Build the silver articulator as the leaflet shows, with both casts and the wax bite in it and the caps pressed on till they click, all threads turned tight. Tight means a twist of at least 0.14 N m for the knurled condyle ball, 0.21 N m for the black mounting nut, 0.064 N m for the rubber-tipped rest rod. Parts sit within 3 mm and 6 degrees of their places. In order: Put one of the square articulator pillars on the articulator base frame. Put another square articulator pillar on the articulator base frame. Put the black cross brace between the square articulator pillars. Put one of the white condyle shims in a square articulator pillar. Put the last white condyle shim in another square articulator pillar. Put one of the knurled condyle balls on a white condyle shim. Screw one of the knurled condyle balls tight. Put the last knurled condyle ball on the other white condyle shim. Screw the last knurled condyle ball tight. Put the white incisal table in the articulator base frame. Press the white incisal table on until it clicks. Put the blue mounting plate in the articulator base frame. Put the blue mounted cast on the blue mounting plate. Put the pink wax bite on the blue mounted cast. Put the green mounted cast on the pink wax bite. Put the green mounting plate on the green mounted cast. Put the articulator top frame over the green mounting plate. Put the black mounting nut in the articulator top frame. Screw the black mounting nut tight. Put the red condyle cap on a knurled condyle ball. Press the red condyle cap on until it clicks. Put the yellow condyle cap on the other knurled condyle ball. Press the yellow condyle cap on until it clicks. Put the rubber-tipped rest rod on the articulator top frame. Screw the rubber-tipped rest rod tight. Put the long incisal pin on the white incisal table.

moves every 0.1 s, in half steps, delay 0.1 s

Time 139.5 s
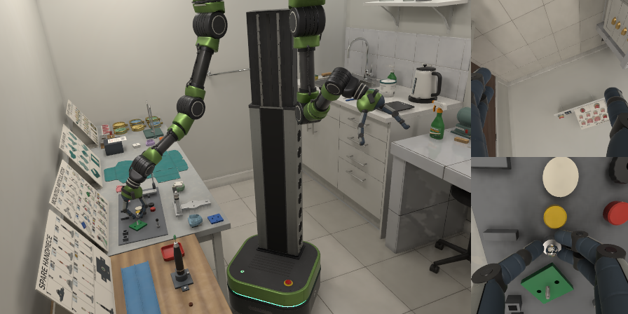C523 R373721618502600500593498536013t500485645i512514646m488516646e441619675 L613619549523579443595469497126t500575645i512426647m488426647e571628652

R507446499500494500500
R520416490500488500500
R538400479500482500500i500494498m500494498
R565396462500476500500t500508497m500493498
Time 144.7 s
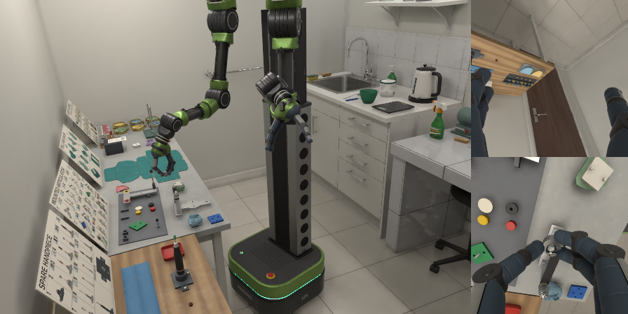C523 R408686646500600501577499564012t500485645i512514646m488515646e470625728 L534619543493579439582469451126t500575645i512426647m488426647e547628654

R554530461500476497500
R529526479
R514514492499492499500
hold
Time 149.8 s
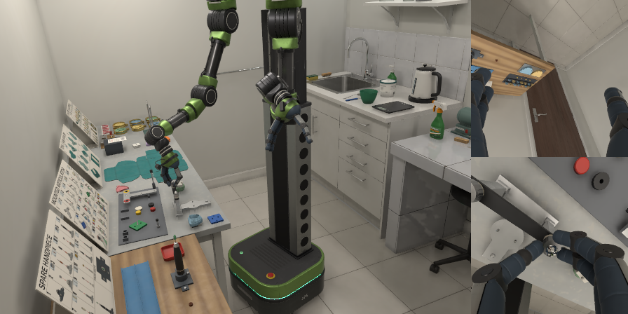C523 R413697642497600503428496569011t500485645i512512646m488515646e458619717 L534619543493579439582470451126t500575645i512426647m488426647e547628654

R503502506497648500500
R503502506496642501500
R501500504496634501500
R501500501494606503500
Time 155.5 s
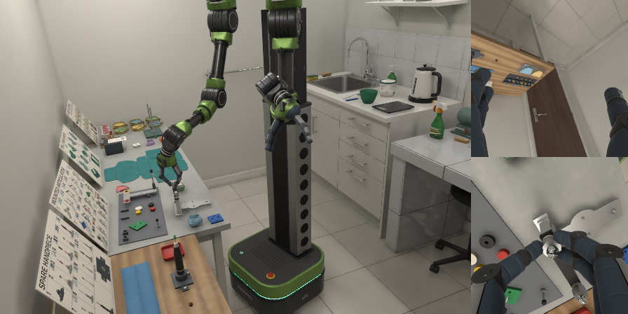C523 R413698643511599495593488464011t500485645i512513646m488515646e464618712 L534619543493579439582469451126t500575645i512426647m488426647e547628654

R501496504503648500500
R503496506501646499500
R504496504501646499500
R506496503500646497500
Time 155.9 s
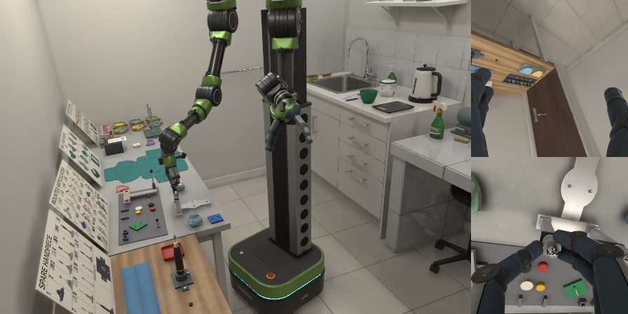C523 R413698643503599489533488406011t500485645i512513646m488515646e458613704 L534619543493579439582469451126t500575645i512426647m488426647e547628654

R504496502502646496500
R504496502502648496500
R504496502500648497500
R504496502500648497500
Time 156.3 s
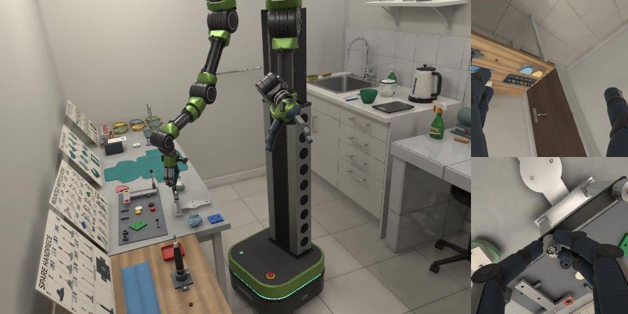C523 R413698643494599491451489414011t500485644i512513646m488515646e453609701 L534619543493579439582469451126t500575645i512426647m488426647e547628654

R504496499497646497500
R504496499497648497500
R503498497497648497500
R501496499497648497500
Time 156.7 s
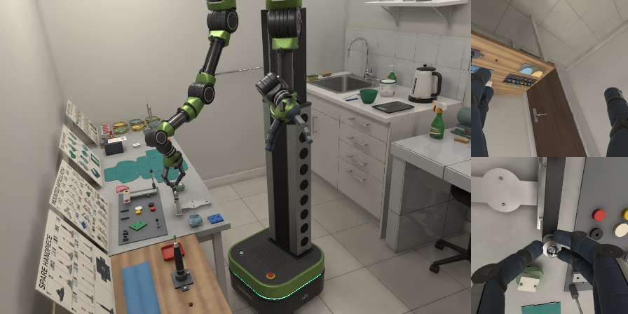C523 R414698643488599499403488481011t500485644i512513646m488515646e453612707 L534619543493579439582470451126t500575645i512426647m488426647e547628654

R500496497496648498500
R499498499496648498500
R499496499494648500500
R499496499494648500500
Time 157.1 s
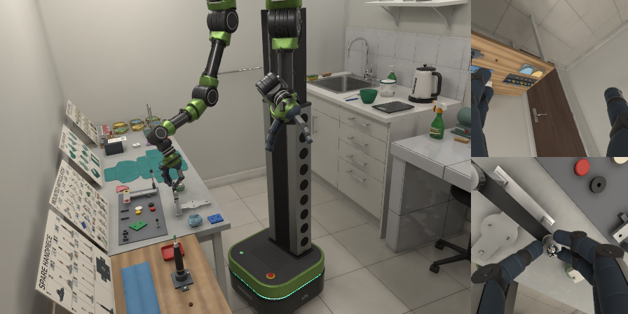C523 R414698643492599508422488561011t500485645i512513646m488515646e458618715 L534619543493579439582469451126t500575645i512426647m488426647e547628654

R499496499496648501500
R499496499496646501500
R499496499496638501500
R497496497496622501500
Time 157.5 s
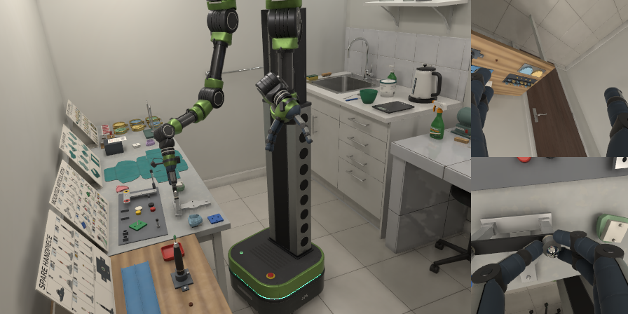C523 R413698643500599512495488599011t500485645i512513646m488515646e464622721 L534619543493579439582469451126t500575645i512426647m488426647e547628654

R497496497494584503500
hold
R500496500497516503500
hold
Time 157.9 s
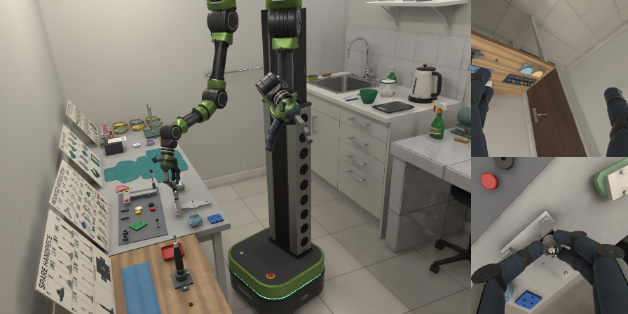C523 R413698643505599509540490591011t500485644i512513646m488515646e467623723 L534619543493579439582469451126t500575645i512426647m488426647e547628654

hold
R500498500
R500498500500500500500t500511496m500489496
hold
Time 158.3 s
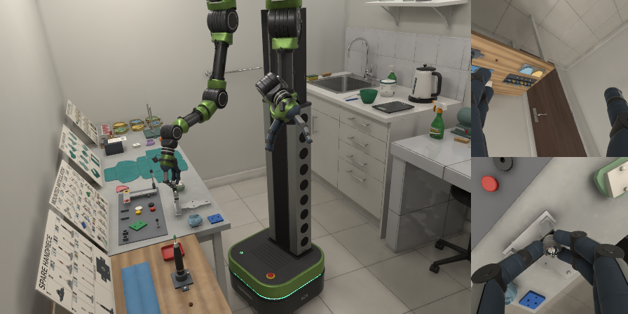C523 R413698642504600509541490591011t500485644i512513646m488515646e467623723 L534619543493579439582469451126t500575645i512426647m488426647e547628654

hold
R501498501500498500500t500506498i500495498m500494498
R501496501500490500500t500500499i500499500m500500501
R503496503500454500500t500499500i500502500m500502500
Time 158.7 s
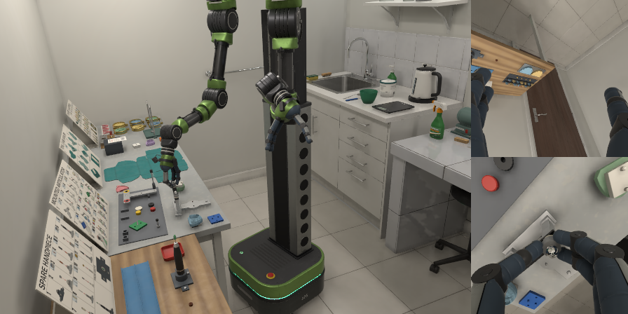C523 R413697642504599509539490592013t500484645i512513646m488515647e466623723 L534619543493579439582469451126t500575645i512426647m488426647e547628654

R504496504500414500500t500498500i500503500m500503500
R504496502500382500500t500497500i500504500m500503499
R504496502497364500500
R503498500497358500500m500502500
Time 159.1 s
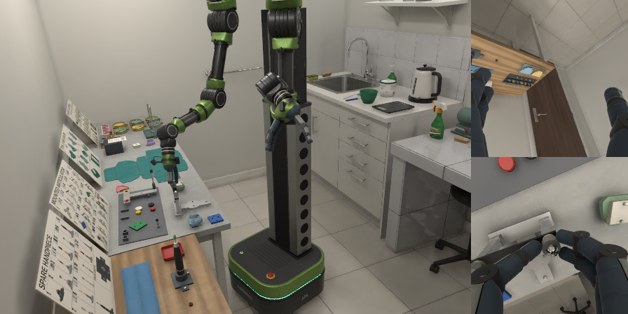C523 R414697643498599511482489598019t500481645i512517647m488518646e463621721 L534619543493579439582469451126t500575645i512426647m488426647e547628654

R504498502497356500500i500503500
R503498503499356499500t500499500
R504498504499354499500
R504496504499354499500
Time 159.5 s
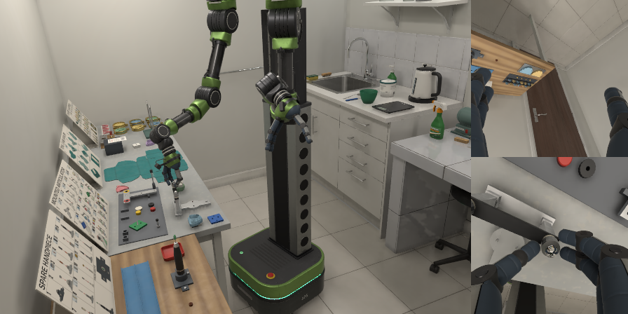C523 R414697643490599505415489551022t500480645i512519647m488519647e457617714 L534619543493579439582469451126t500575645i512426647m488426647e547628654

R503498506501356499500t500499501
R503498506501356499500
R501498507503356500500
R501496507503356500500
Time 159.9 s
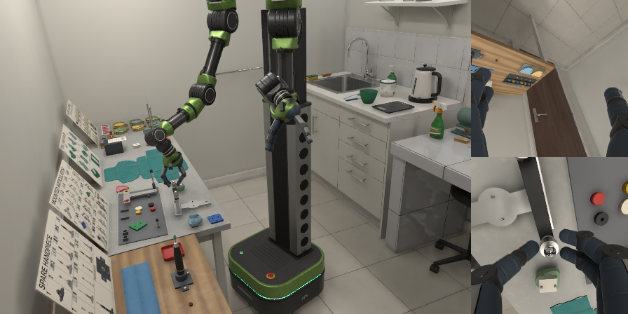C523 R414697643490599496405489470023t500479646i512520647m488519647e452611705 L534619543493579439582469451126t500575645i512426647m488426647e547628654

R500496506501356501500
R498496504501356501500
R500498506501356501500
R498498504501356501500
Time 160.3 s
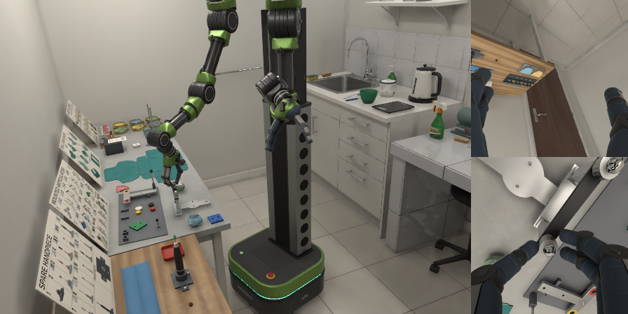C523 R413697643496599489460488409023t500479646i512520647m488519647e454610701 L534619543493579439582469451126t500575645i512426647m488426647e547628654

R498498504501356501500
R498498504501354501500
R497498503501354501500
R497500503501356501500
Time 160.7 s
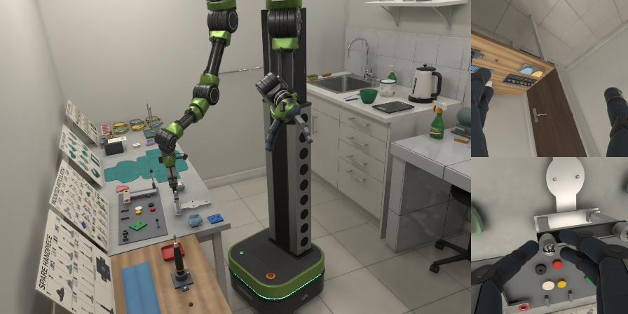C523 R413697643506599489542488410024t500479646i512520647m488519647e459614705 L534619543493579439582469451126t500575645i512426647m488426647e547628654

R499500501500356503500
R499498501500356503500
R500498500498356504500
R500498500497356503500
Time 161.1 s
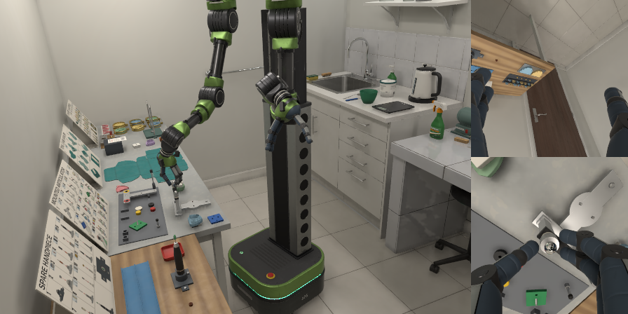C523 R413697643512599497595488472023t500479646i512520647m488519647e465619713 L534619543493579439582469451126t500575645i512426647m488426647e547628654

R500498500497356503500
R500500500497360503500
R500500500497364503500
R499502499497398503500
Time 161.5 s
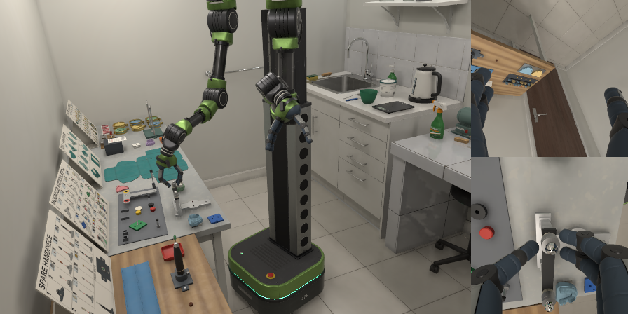C523 R413697643510599506585488551023t500479646i512520647m488519647e467622720 L534619543493579439582469451126t500575645i512426647m488426647e547628654

R499500499496440501500
hold
hold
hold
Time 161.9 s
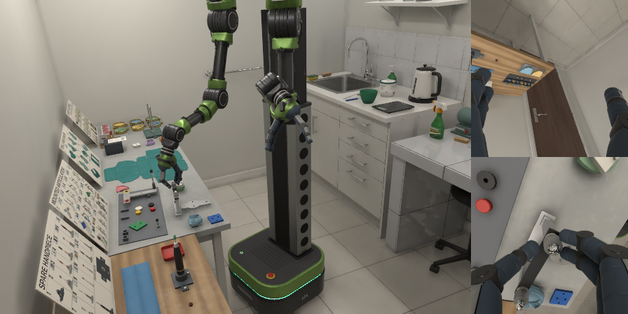C523 R413697642507599507569490572023t500479646i512520647m488519647e467623722 L534619543493579439582469451126t500575645i512426647m488426647e547628654

hold
R501498504500504500500t500506500i500495500m500495500
R501498504501512501500
R501498504501548501500t500506500i500495500m500495500
R501498504500588500500t500506500i500495500m500495500
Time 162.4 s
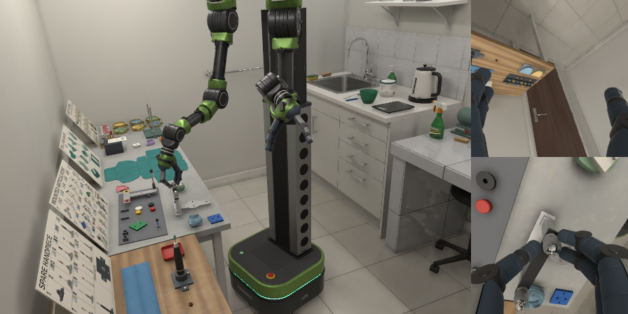C523 R413697643508599507572490568016t500483646i512516647m488516647e468623722 L534619543493579439582469451126t500575645i512426647m488426647e547628654

R498498504500620500500t500503498i500498499m500498499
R498500504500636500500t500508497i500495498m500494498
R498500504501644501500t500512494i500492496m500491496
R498498504501648501500t500513494i500490496m500490496
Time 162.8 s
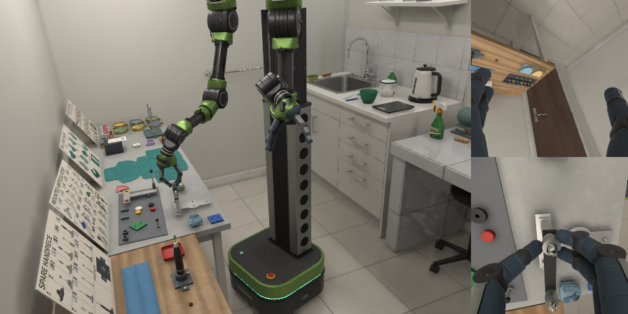C523 R413697643512599500599488508013t500485646i512515647m488515647e466621716 L534619543493579439582469451126t500575645i512426647m488426647e547628654

R501498504501648501500t500513495m500489496
R503498506501648501500
R504496504503646500500
R504496504503646500500
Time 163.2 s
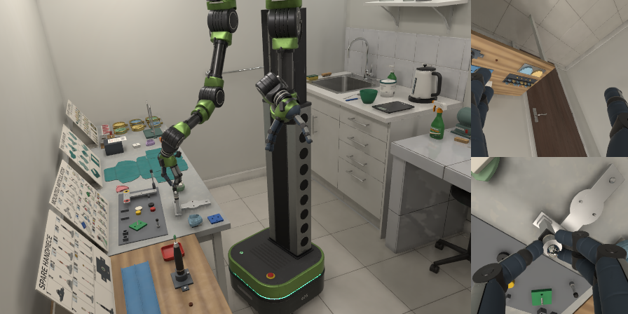C523 R413698643507599491570489430012t500486645i512515646m488514647e462616707 L534619543493579439582469451126t500575645i512426647m488426647e547628654

R503498503501646499500
R504498502501648499500
R504498502500648497500
R507496502500648497500
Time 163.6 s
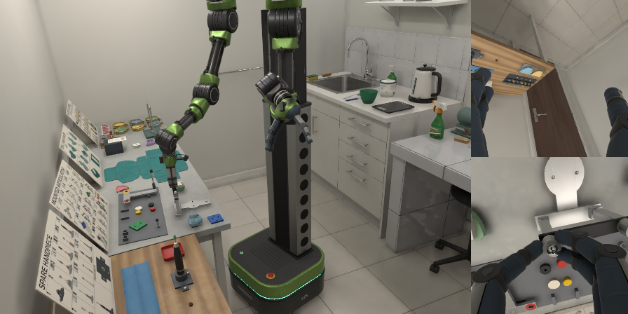C523 R413698643498599489493489401012t500485645i512514646m488514647e455610701 L534619543493579439582469451126t500575645i512426647m488426647e547628654

R506496500500646497500
R506498500499646496500
R504498499499646496500
R504498499497648497500
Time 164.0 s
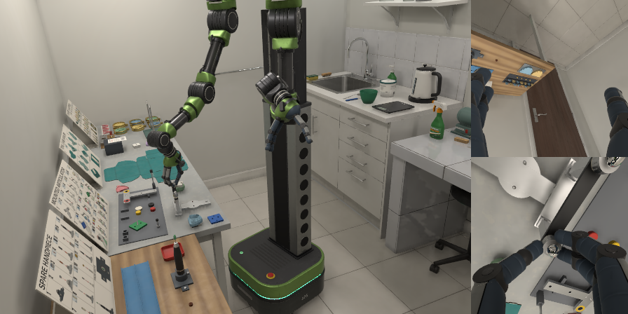C523 R414698643490599494421488440012t500486645i512514646m488514647e452610703 L534619543493579439582469451126t500575645i512426647m488426647e547628654

R503498500499648499500
R501498499499648499500
R501498499499646499500
R500498500499646499500
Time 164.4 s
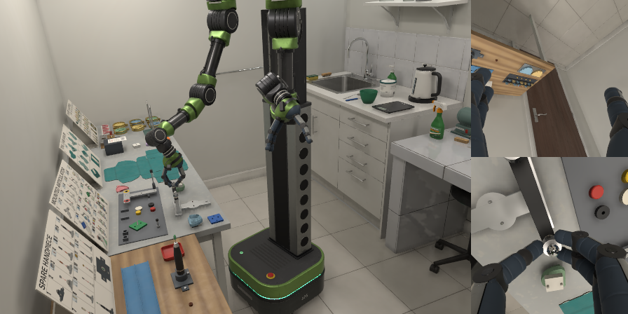C523 R414698643489599503403488522012t500486645i512514646m488514647e455615711 L534619543493579439582469451126t500575645i512426647m488426647e547628654

R501498501497646500500
R501498501497646500500
R500498503497646500500
R499498501497646500500
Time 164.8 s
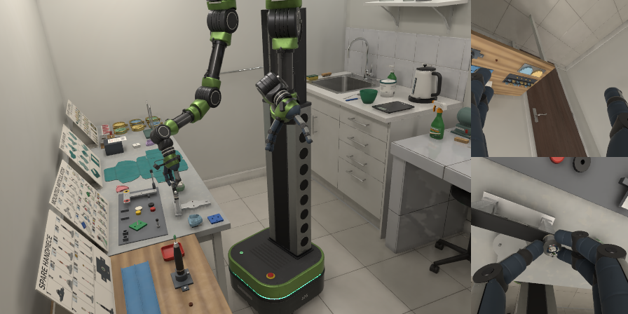C523 R414698643495599511453488588012t500486645i512514646m488514647e461620719 L534619543493579439582469451126t500575645i512426647m488426647e547628654

R499498501497638503500
R497498500497624503500
R499496499497586503500
hold
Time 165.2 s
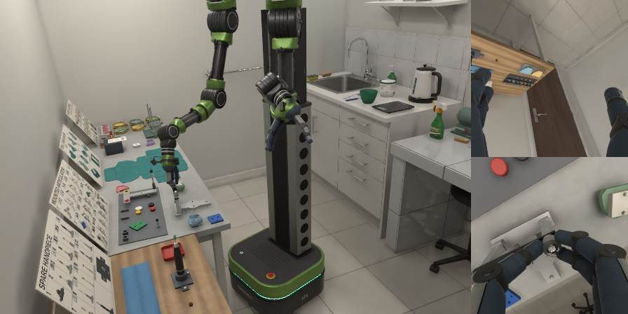C523 R413698643504599511528489595012t500486645i512514646m488514647e466623722 L534619543493579439582469451126t500575645i512426647m488426647e547628654

R500498500499518501500
hold
hold
hold
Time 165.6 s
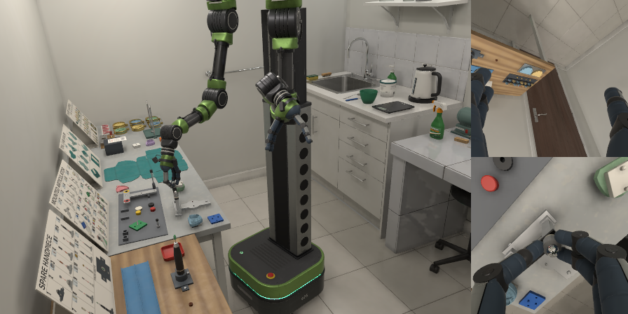C523 R413698642504599509541490591011t500486645i512514646m488514647e467623723 L534619543493579439582469451126t500575645i512426647m488426647e547628654

R503496503499498501500t500507498i500495499m500494498
R503496503494490503500t500501500i500499500m500499500
R503496503491456502500t500499500i500501500m500501500
R504496504491418502500t500498500i500503500m500503500
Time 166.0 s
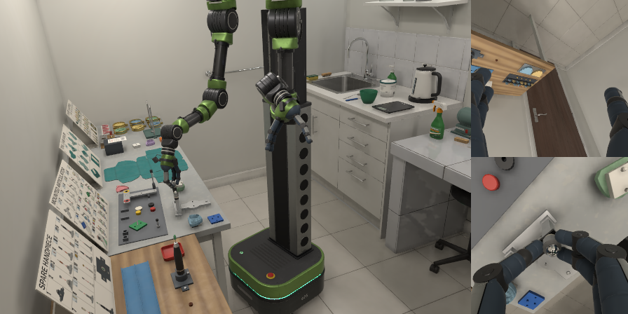C523 R413697642503600507534492594014t500484646i512515647m488515647e467623724 L534619543493579439582469451126t500575645i512426647m488426647e547628654

R504496504492388500500t500497499i500504499m500504499
R501496504490372498500t500497499
R501496501489366497500i500501500m500503500
R500498500489362497500t500498500
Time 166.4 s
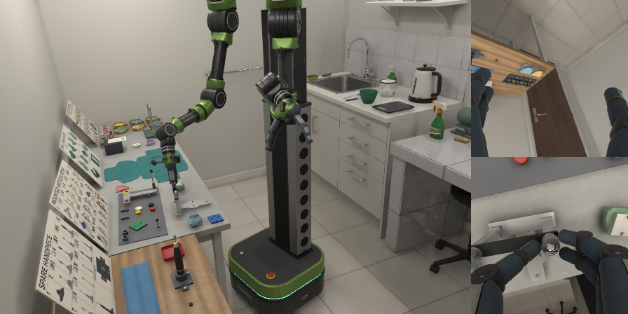C523 R414697643499600504466496594021t500481645i512519646m488519646e463622722 L534619543493579439582469451126t500575645i512426647m488426647e547628654

R501498501493362495500i500501500
R501498501496362496500i500501500
R503496503499362496500t500499500
R501496504500362497500
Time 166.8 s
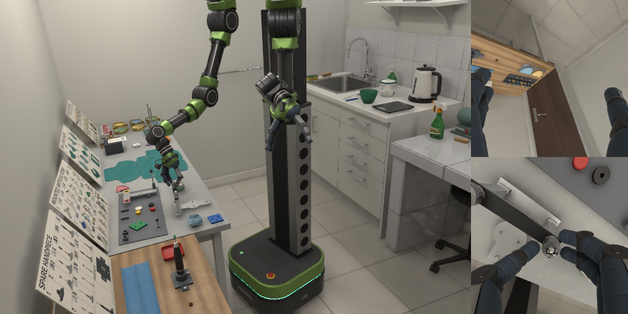C523 R414697643499600499408499540023t500480645i512519646m488520647e453615712 L534619543493579439582469451126t500575645i512426647m488426647e547628654

R503496506501362499500
R503496506503364500500
R503496506503364500500
R503496506503362500500
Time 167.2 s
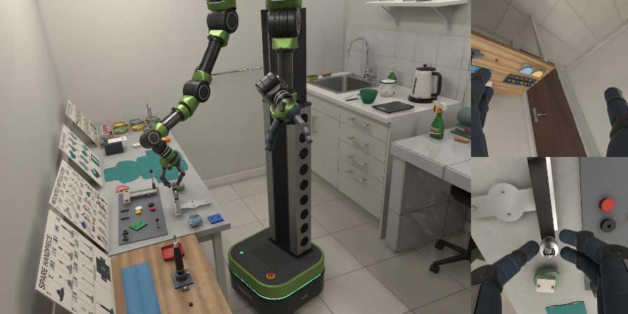C523 R413697643499600498407499463023t500479645i512519646m488520647e446604699 L534619543493579439582469451126t500575645i512426647m488426647e547628654

R503496506503362500500
R503496506504362502500
R501496507504362502500
R500496506503362503500
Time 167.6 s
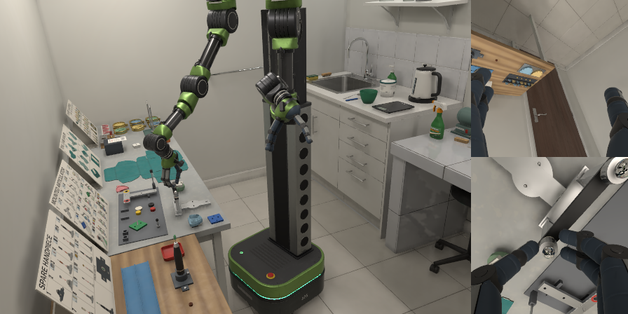C523 R414697643501600499463499407023t500479645i512519646m488520647e448599691 L534619543493579439582469451126t500575645i512426647m488426647e547628654

R500496506501362501500
R500498506501362501500
R498498504500362503500
R498500504501368504500
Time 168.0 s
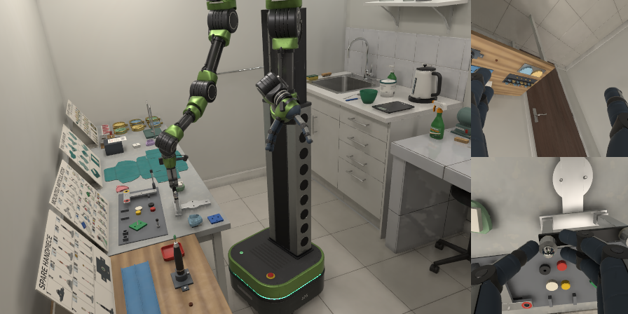C523 R413697643502600499541499409023t500479645i512519646m488520647e458609698 L534619543493579439582469451126t500575645i512426647m488426647e547628654

R498500504501404504500
R500500506501446504500
hold
hold
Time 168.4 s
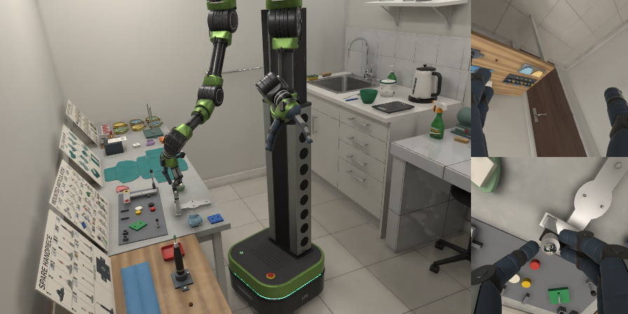C523 R413697643500600500575500434023t500479645i512519646m488520647e463615705 L534619543493579439582469451126t500575645i512426647m488426647e547628654

hold
hold
Rt500504500i500496500m500495500
hold
Rt500504500m500495500
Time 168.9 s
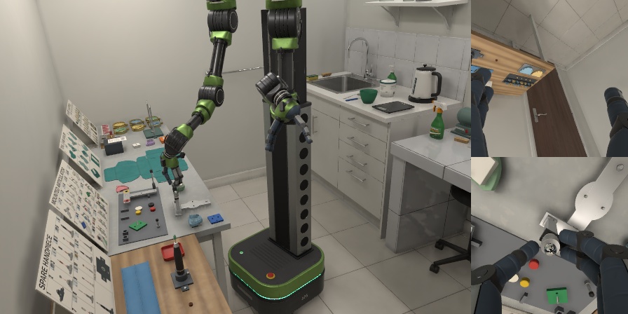C523 R413698643500600500576500435020t500481645i512518646m488518647e463615706 L534619543493579439582469451126t500575645i512426647m488426647e547628654

Rt500504500i500496500m500495500
Rt500499500m500495500
Rt500499500i500501500m500495500
Rt500509496i500494498m500494497
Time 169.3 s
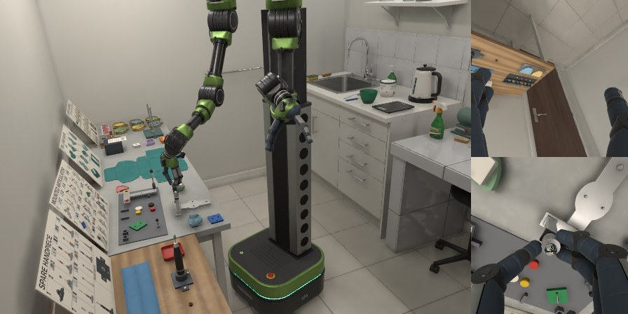C523 R413697643500600500576500435015t500482646i512515646m488513647e463615706 L534619543493579439582469451126t500575645i512426647m488426647e547628654

R500498503t500521491i500488495m500488494
Ri500487495
Rt500517493i500487495m500488495
Rt500517493i500485494m500486494
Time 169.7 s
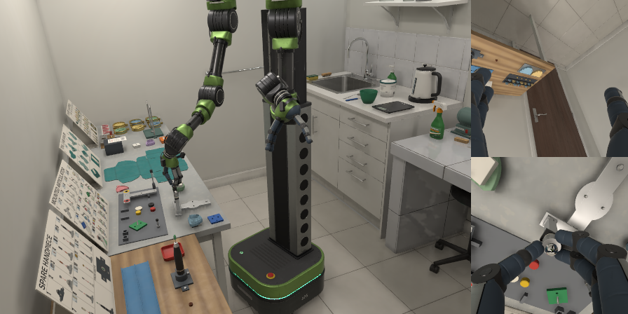C523 R413698643500600500576500435011t500486644i512515646m488512646e463615706 L534619543493579439582469451126t500575645i512426647m488426647e547628654

R500502500499504499500
R500504500499526499500t500517492i500484494
R501504501499568499500t500518491i500484493m500485493
R501502501499606499500t500520491i500483493m500484493
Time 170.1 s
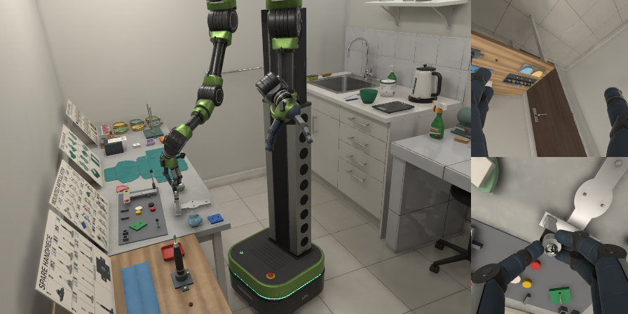C523 R413698643500600499566499424010t500486644i512514646m488512646e461613703 L534619543493579439582469451126t500575645i512426647m488426647e547628654

R501502501500630500500t500522489i500481492m500482492
R501502501501642499500t500524487i500480491m500482491
R504500502501646499500
R504498502501636499500m500483492
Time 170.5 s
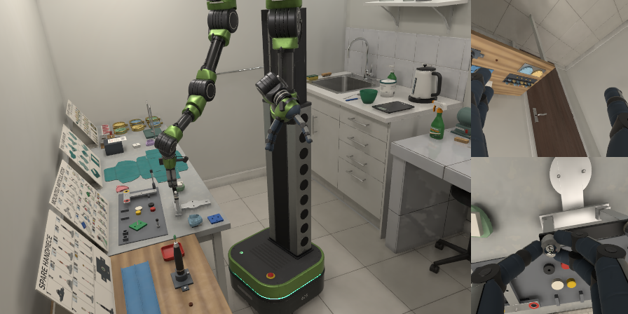C523 R413698643500600499493499400010t500485644i512513645m488510645e451601692 L534619544493579439581469451126t500575645i512426647m488426647e547628654

R506498503501610499500i500482492
R504498502500586497500
R504498502500570497500
R506500500500564497500
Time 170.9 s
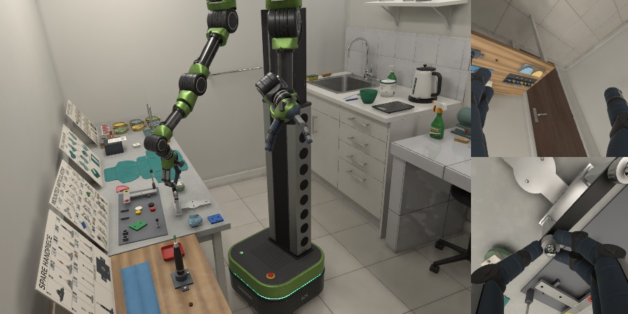C523 R413698643500600500441500419010t500485644i512513645m488510645e444595689 L534619543493579439581469451126t500575645i512426647m488426647e547628654

R506500500499564499500
R506498500499558499500
R506500500499544499500
R503498500499532499500
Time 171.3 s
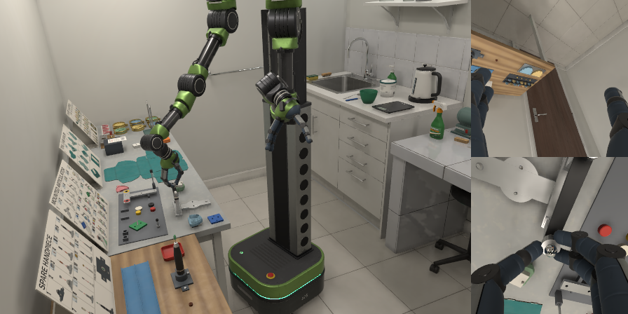C523 R413698643500600500418500443010t500485644i512513645m488511645e443598693 L534619543493579439582469451126t500575645i512426647m488426647e547628654

R503498503500490500500
hold
hold
hold
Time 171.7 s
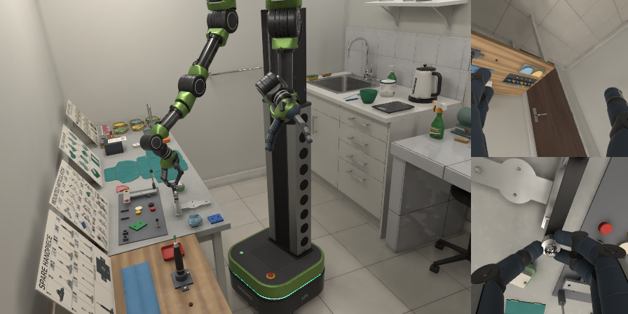C523 R413698643500600500420500440010t500485644i512513645m488511645e444598692 L534619543493579439582469451126t500575645i512426647m488426647e547628654

hold
R503500503500516500500
R503502503500532500500
R503500503500544500500
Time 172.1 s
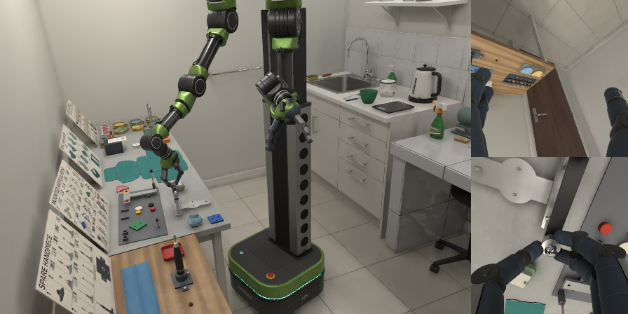C523 R413698643500600500416500446010t500485644i512513645m488511645e443599693 L534619543493579439582469451126t500575645i512426647m488426647e547628654

R504500502500544500500
R504500502499532499500
hold
Rt500524488i500480491
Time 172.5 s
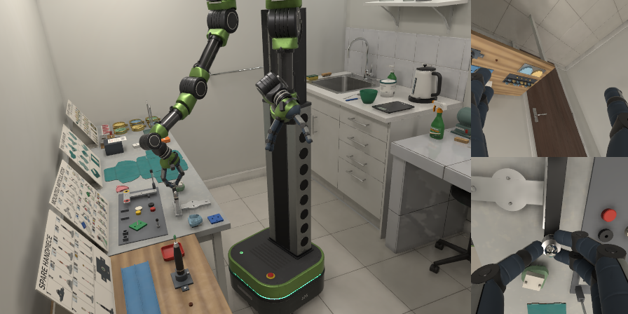C523 R413698643500600500407500463010t500485644i512513645m488511645e444602697 L534619543493579439582469451126t500575645i512426647m488426647e547628654

hold
hold
R503500503500514500500
R503500503500526500500
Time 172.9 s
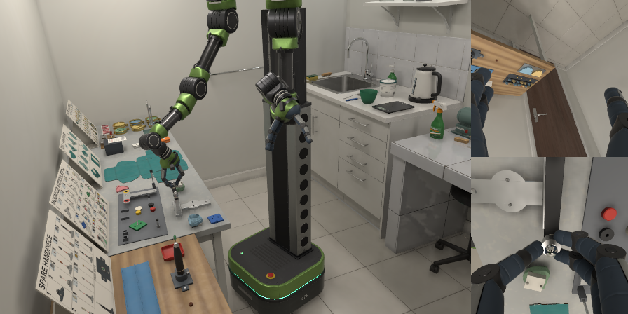C523 R413698643500600500406500465010t500485644i512513645m488511645e444602697 L534619543493579439582469451126t500575645i512426647m488426647e547628654

R503500503500536500500
R503500503500540500500
R503500503500540500500
R501500501500538500500
